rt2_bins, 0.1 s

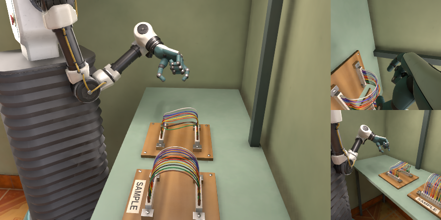R 340 -380 170, -38 -63 -68, 86 -51 0, 40, tips 15 9 115, 15 84 116, 6 43 75, -9 40 66, -21 39 60. Base. Camera -227 -1154 513, 51 74 -44, 82 -57 -1

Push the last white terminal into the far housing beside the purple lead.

1 128 128 128 128 128 128 149 128 128 128 128 128 128 128 128 128 128 128 128 128 128 128 128 128 128
